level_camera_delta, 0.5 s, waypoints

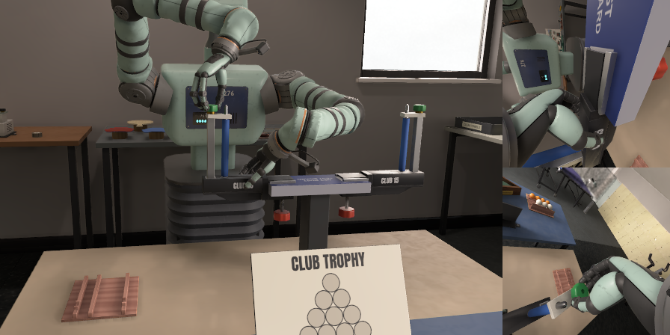R -88 99 1062, 0 100 0, -72 0 -70, 23, tips 12 20 105, 19 54 105, 3 55 105. L -9 277 1085, -65 75 -12, 18 0 -98, 34, tips 13 -12 105, 18 -58 105, 5 -59 105. Base. Camera 498, 0 22 98, 100 -2 0

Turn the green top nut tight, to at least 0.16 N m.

R501501500500479500505t500497500i500502500m500503500 L502499501500500500485t502465489i499522491m499512496 B500500500
